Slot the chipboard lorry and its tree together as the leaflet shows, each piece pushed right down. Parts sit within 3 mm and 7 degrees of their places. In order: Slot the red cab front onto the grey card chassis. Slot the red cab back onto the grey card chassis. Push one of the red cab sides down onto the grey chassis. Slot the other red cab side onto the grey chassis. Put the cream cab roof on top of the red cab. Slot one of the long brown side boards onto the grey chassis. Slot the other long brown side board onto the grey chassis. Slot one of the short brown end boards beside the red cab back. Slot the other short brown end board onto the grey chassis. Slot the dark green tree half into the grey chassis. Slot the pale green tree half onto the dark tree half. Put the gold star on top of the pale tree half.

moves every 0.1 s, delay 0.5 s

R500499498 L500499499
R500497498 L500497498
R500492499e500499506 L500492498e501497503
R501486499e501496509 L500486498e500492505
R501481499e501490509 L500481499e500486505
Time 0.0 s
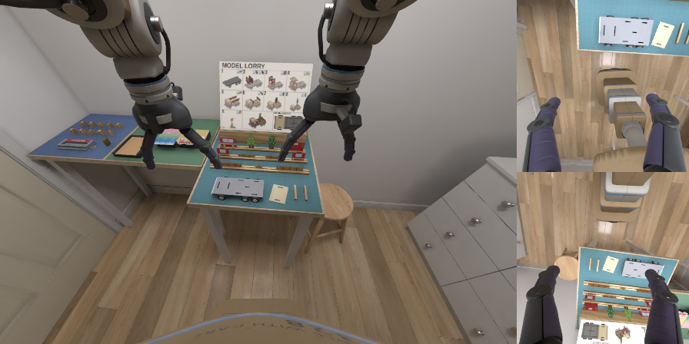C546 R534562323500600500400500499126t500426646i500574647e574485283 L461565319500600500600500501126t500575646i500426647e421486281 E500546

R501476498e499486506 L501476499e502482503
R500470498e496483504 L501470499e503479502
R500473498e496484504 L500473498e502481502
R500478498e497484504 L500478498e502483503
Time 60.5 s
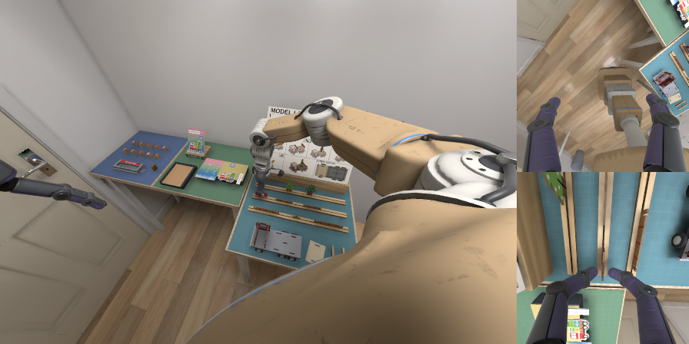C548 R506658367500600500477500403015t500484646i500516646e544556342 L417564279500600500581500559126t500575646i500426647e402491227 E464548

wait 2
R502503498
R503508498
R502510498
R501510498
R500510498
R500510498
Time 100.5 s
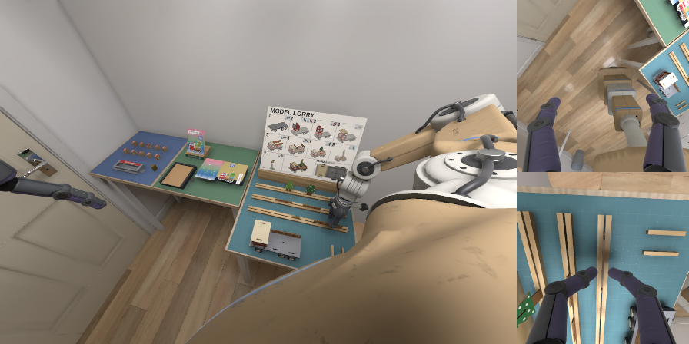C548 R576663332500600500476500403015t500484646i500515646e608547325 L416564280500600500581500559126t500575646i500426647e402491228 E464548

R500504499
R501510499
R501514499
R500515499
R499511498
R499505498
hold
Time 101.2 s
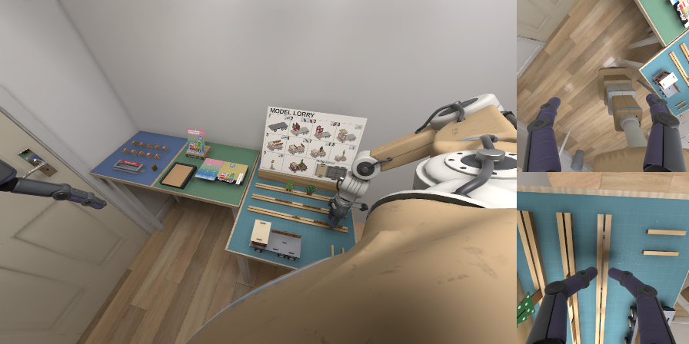C548 R576663332500600500476500403015t500484646i500515646e608548326 L416564280500600500581500559126t500575646i500426647e402491228 E464548

hold
hold
Rt500504500i500496500
hold
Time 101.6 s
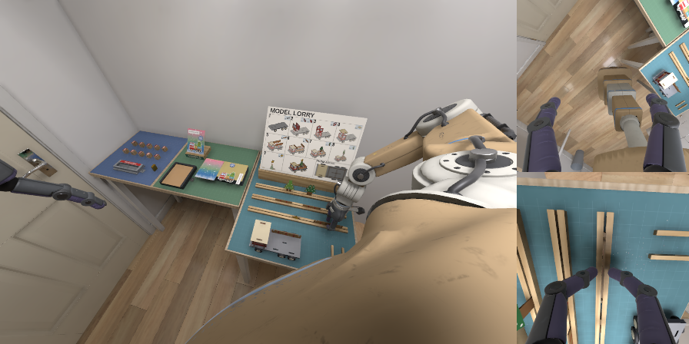C548 R576670332500600499476499403015t500484646i500515646e604551328 L416564280500600500581500559126t500575646i500426647e402491227 E464548

Rt500504500i500495500
Rt500504500i500495500
Rt500504500i500495500
Rt500504500i500495500
Rt500504500i500495500
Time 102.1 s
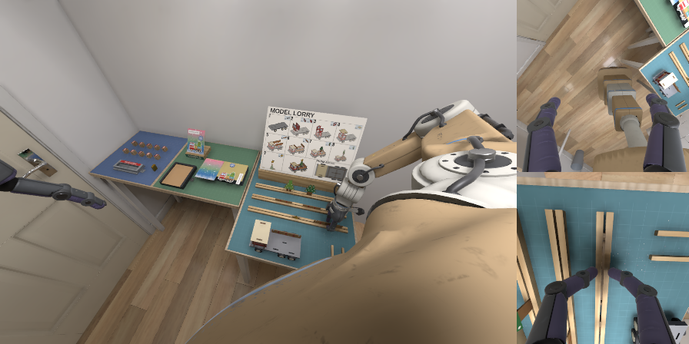C548 R576670332500600500476500403011t500486646i500514646e604551328 L416564280500600500581500559126t500575646i500426647e402491228 E464548

Rt500502499i500495498
R500499499t500507496i500488494
Rt500511494i500482490
R500496499t500512494
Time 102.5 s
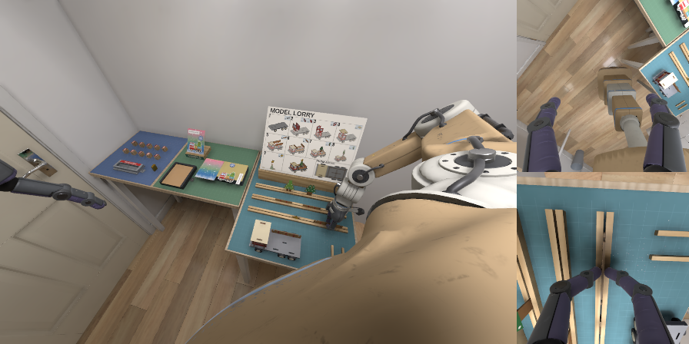C548 R576670332500600500476500403001t500491646i500509647e604551328 L416564280500600500581500559126t500575646i500426647e402491228 E464548

R500491499t500512494i500482491
R499484498
R497477496
R487473492
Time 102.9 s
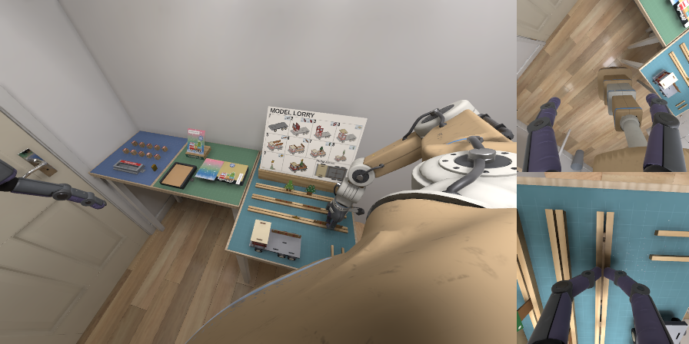C548 R576670332500600500476500403000t500492645i500507646e604551328 L416564280500600500581500559126t500575646i500426647e402491228 E464548

R474475484
R462478478
R455481474499499500500
R452483472
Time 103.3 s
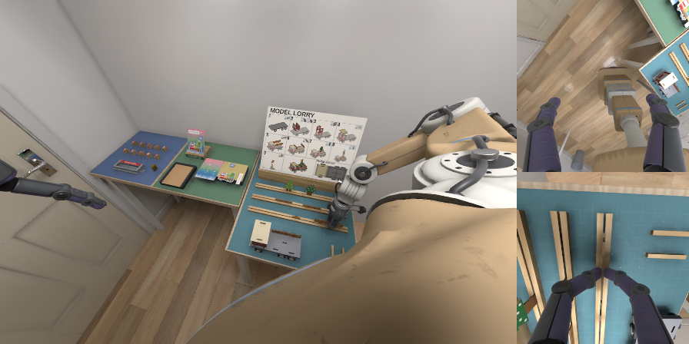C548 R576666332500600500476500403000t500492645i500506646e606550327 L416564280500600500581500559126t500575646i500426647e402491227 E464548

R452486472e455513528
R453492472499500500500e444514528
R453499472
R454504472499500500500
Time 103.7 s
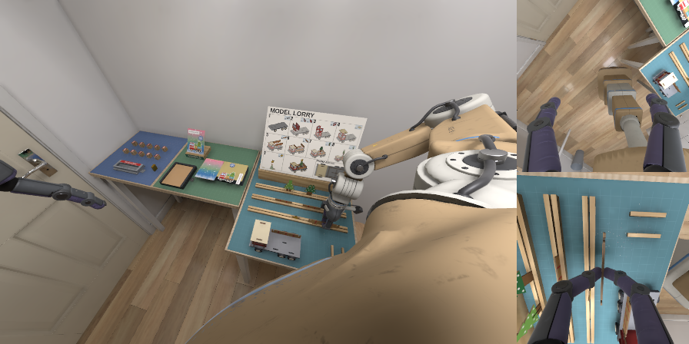C548 R564656325500600500476500403000t500492645i500506646e606548328 L416564280500600500581500559126t500575646i500426647e402491228 E464548

R458507475
R467511479
R476514485
R487514491
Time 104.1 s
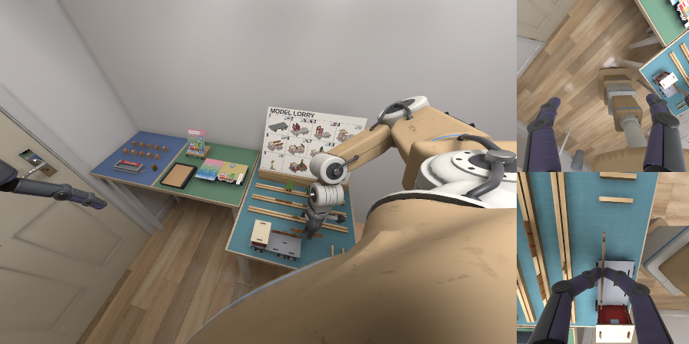C548 R544652314500600499477499403000t500492645i500506646e588554338 L417565280500600500581500559126t500575646i500426647e402492228 E464548

R495511496
R500507498
hold
hold
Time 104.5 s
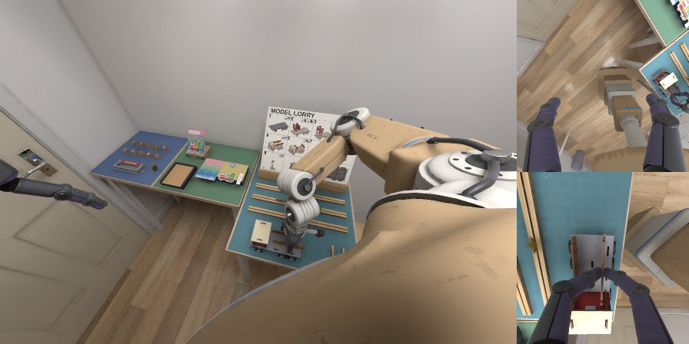C548 R529656305500600498477498403000t500492645i500506646e564562342 L417565280500600500581500559126t500575646i500426647e402491228 E464548

hold
hold
hold
hold
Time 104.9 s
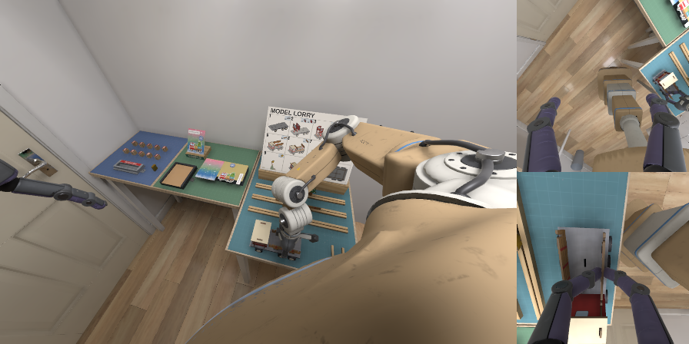C548 R526661304500600498477498403000t500492645i500506646e559567340 L417565280500600500581500559126t500575646i500426647e402491228 E464548

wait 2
R500500499
hold
R500502499
R500504498
R500504498
R500502499
R500501499
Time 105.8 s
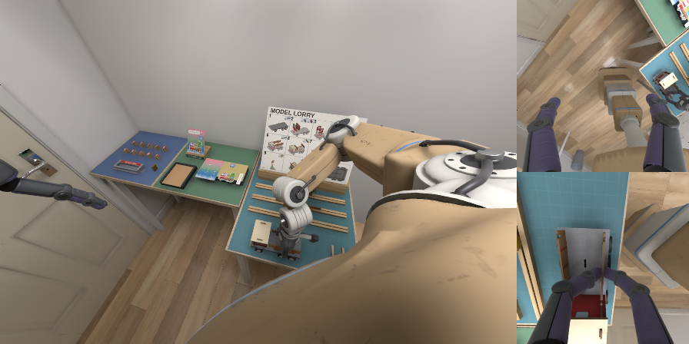C548 R527661304500600498477498403000t500492645i500506646e560567340 L417565280500600500581500559126t500575646i500426647e402491228 E464548

R500501499
R500501499
R500501499
R500501499
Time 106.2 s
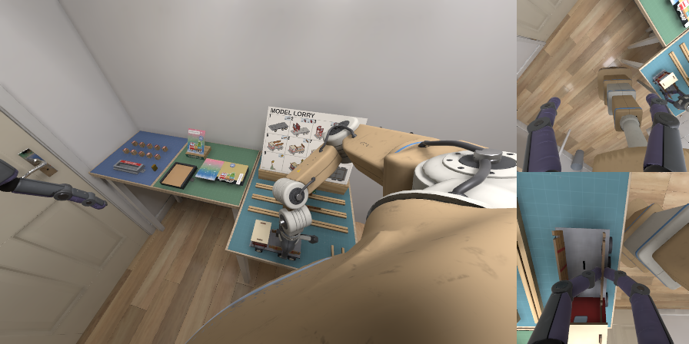C548 R527663303500600498477498403000t500492645i500506646e560568340 L417565280500600500581500559126t500575646i500426647e402491228 E464548

hold
R500500498
hold
hold
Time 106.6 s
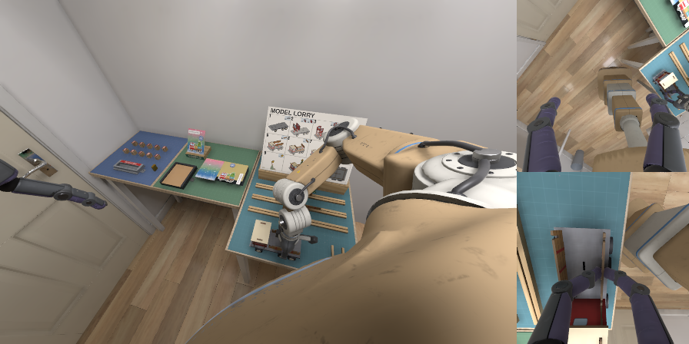C548 R527664304500600498477498403000t500492645i500506646e560568339 L417565280500600500581500559126t500575646i500426647e402491228 E464548

R500500499
hold
hold
R500499499
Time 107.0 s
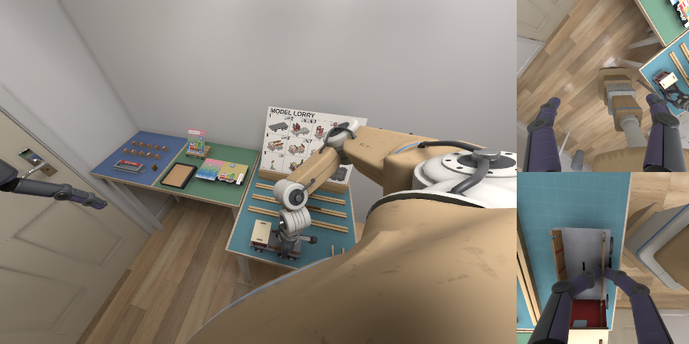C548 R526664304500600498477498403000t500493645i500506646e560569339 L417565280500600500581500559126t500575646i500426647e402491228 E464548

hold
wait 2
R500499499
hold
hold
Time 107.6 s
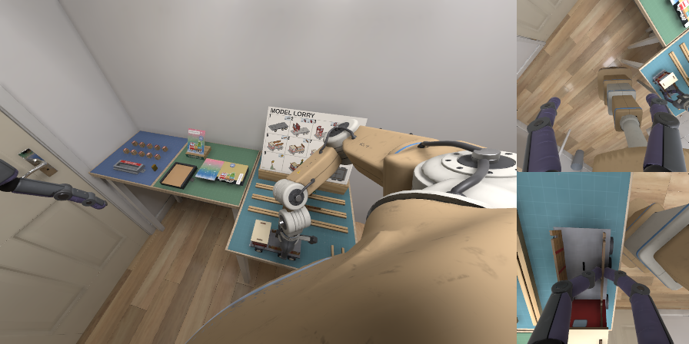C548 R526664304500600498477498403000t500493645i500506646e560569339 L417565280500600500581500559126t500575646i500426647e402491228 E464548

hold
Rt500508497i500487494
Rt500502499i500496498
R500500498t500499500i500501500
Rt500497500i500503500
Rt500495500i500506500
Rt500481500i500520500
Rt500473500i500529500
Rt500465500i500535500
Rt500473500i500529500
hold
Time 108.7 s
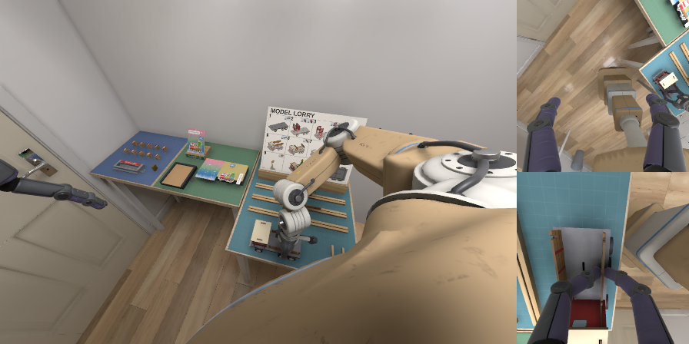C548 R526665304500600498477498403003t500490645i500509646e560569339 L417565280500600500581500559126t500575646i500426647e402491228 E464548

hold
hold
hold
hold
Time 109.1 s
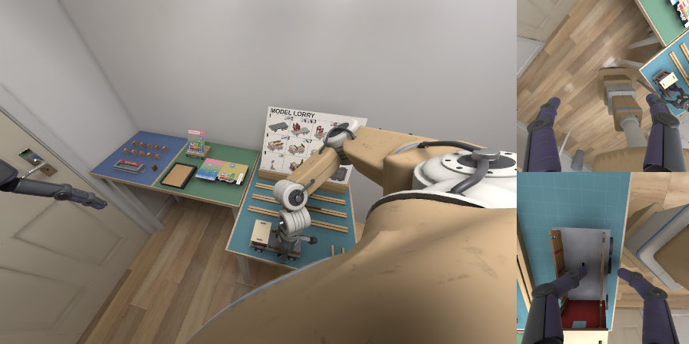C548 R526665303500600498477498403057t500462646i500535647e560569339 L417565280500600500581500559126t500575646i500426647e402491228 E464548

hold
hold
hold
hold
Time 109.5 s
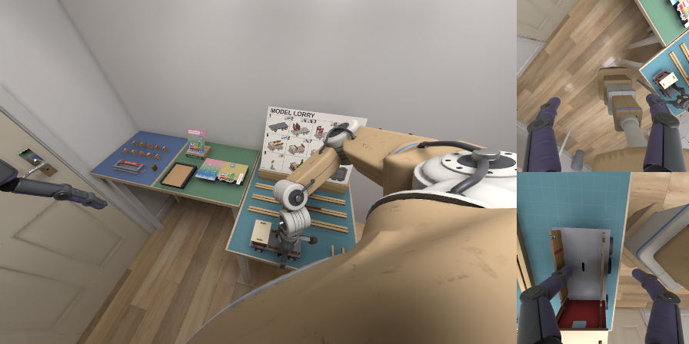C548 R526665303500600498477498403090t500446646i500553647e560569339 L417565280500600500581500559126t500575646i500426647e402491228 E464548

R500498499
R500494499
R501488499
R501481499
R502477501500497500500
R507480509500490500500
R514486518500483500500
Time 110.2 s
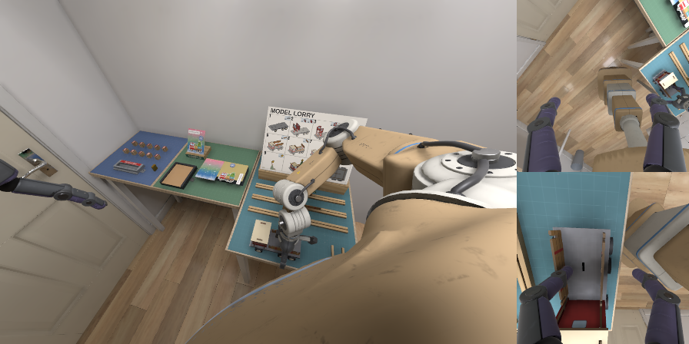C548 R526664304500600498477498403090t500446646i500553647e560569339 L417565280500600500581500559126t500575646i500426647e402491228 E464548

R520493524500478500500
R522499527501474500500
R523501529501473500500
R523502529501473500500
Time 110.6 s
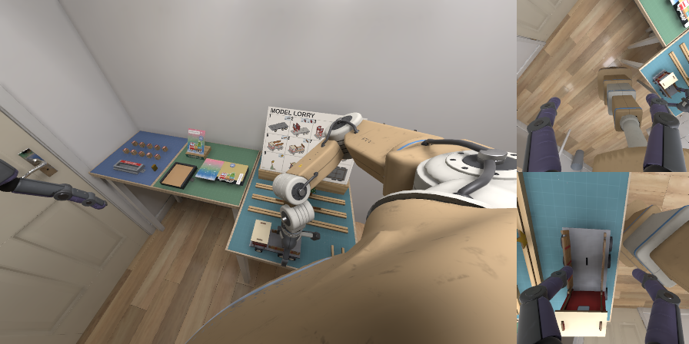C548 R527657304499600498481498402090t500446646i500553647e560565341 L417565280500600500581500559126t500575646i500426647e402491228 E464548

R522502528501473500500
R522502528501472500500
R523502529501472500500
R523502528501473500500e518488495
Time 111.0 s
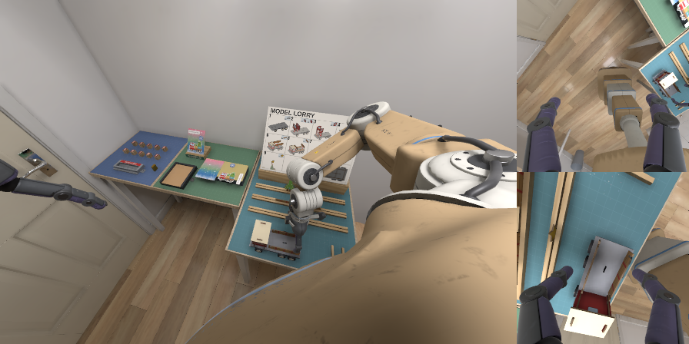C548 R535655315500600498514499401090t500446646i500553647e573559342 L417565280500600500581500559126t500575646i500426647e402491228 E464548

R523501528500472500500
R522501529500472500500
R522502529501473501500
R522502528501473501500
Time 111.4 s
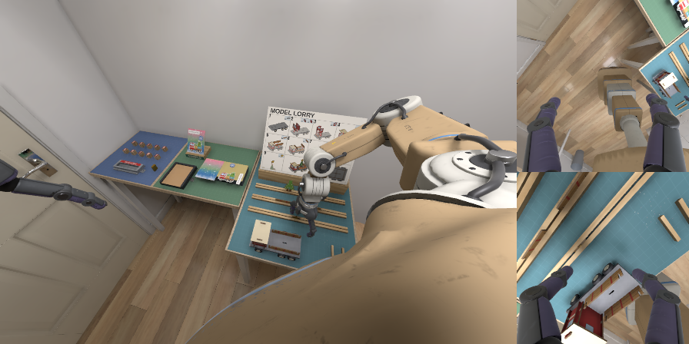C548 R545657328500600499551499414090t500446646i500553647e585554339 L417565280500600500581500559126t500575646i500426647e402492228 E464548

R520502524501476500500
R517504521501479500500
R513508516501484500500
R509511510501489500500
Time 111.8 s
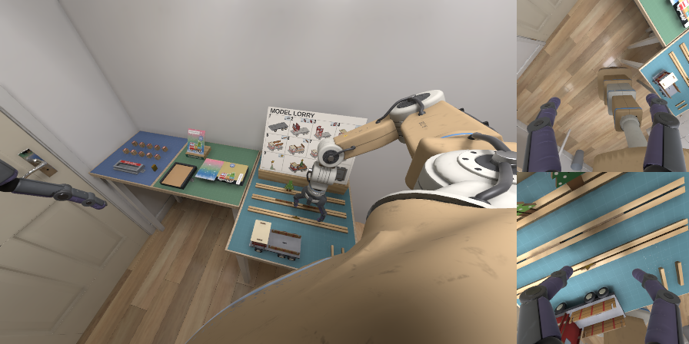C548 R554658341500600499580499440090t500446646i500553647e592550337 L417565280500600500581500559126t500575646i500426647e402492227 E464548

R505511504500494500500
R501507500
hold
R499499498501500500500
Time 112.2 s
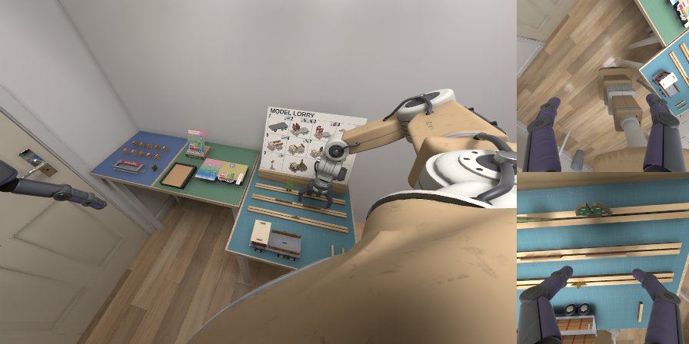C548 R562660351500600500595500469090t500446646i500553647e595549335 L417565280500600500581500559126t500575646i500426647e402492227 E464548

hold
hold
hold
hold
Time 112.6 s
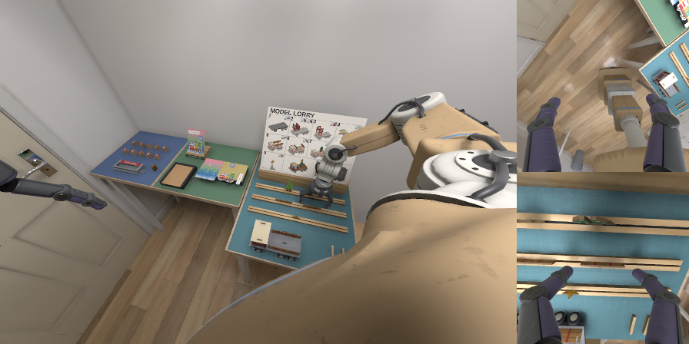C548 R564665353500600499597500477090t500446646i500553647e593551336 L417565280500600500581500559126t500575646i500426647e402492227 E464548

hold
R500504499
R500509499
R500512499
R500511499
R499508498
